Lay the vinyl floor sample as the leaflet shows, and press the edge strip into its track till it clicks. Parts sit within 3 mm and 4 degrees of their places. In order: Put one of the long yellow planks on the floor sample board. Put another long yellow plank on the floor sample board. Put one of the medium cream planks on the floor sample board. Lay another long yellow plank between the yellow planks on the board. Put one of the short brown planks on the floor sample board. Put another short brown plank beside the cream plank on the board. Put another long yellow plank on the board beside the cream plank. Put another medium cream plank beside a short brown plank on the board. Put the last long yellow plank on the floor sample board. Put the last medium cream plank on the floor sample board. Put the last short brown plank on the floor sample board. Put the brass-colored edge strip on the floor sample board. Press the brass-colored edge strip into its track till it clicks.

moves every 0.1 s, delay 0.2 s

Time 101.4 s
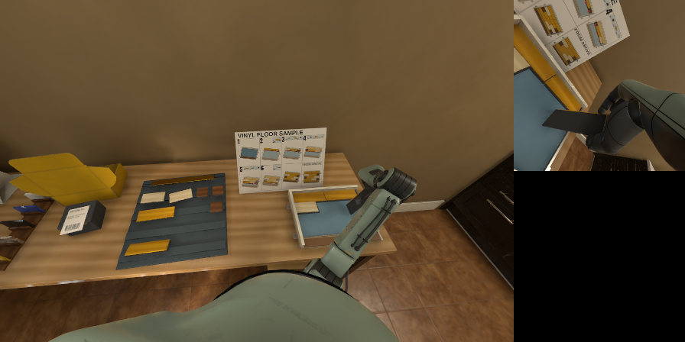C548 R616655366544590504491500600033t520520649i520592650m509553578r487551569e546649283 E523549

R505506500
R498503500
R491500499500500498500
R487497499500500496500
R484497498501500495500
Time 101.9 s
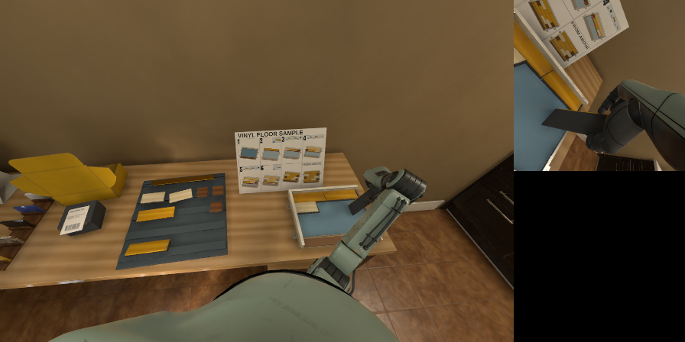C548 R620658366541591504491500600033t520520649i520592650m509553578r487551569e550647284 E523549

R481498498501500494500
R479499498500500493500
R478500498500500494500
R477501498500500495500
R475503498500500496500
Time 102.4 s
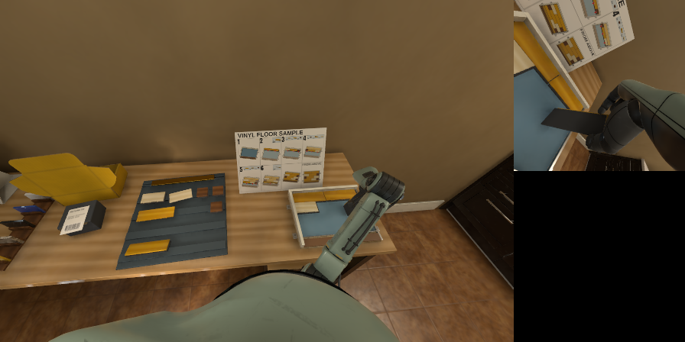C548 R611656365551586505491500600033t520520649i520592650m509553578r487551569e542652281 E523549

R475505498
R474507498500500502500
R474509498499500505500
R475512498499500508500
R476514499499500509500
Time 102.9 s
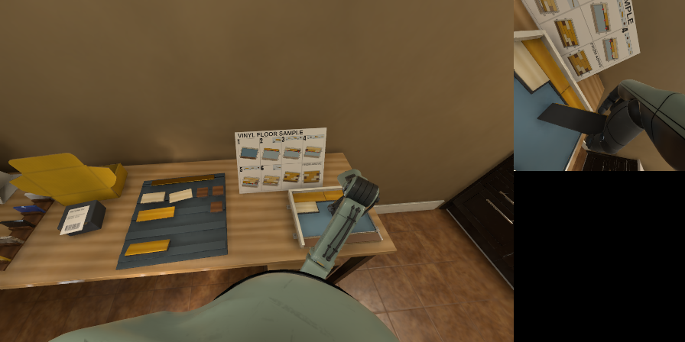C548 R597659364553585505491500600033t520520649i520592650m509553578r487551569e532657276 E523549

R477517498499500510500
R478521498499500512500
R482523498499500512500t500505499i500495500
R485524499499500512500t500504499i500496500
R490520499499500509500t499499501i499501501m499499512r500498511
